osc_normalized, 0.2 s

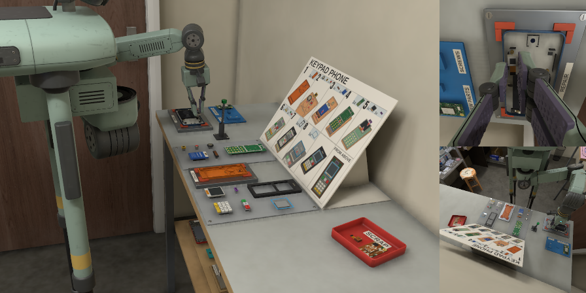R 571 265 911, 11 8 -99, -98 16 -10, 11. Base. Camera 26 -1025 1420, 40 81 -42, 90 -43 3

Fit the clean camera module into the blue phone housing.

[-0.096, -0.042, -0.073, -0.087, 0.112, -0.002, 0.85, 0.000, 0.000, 0.000]
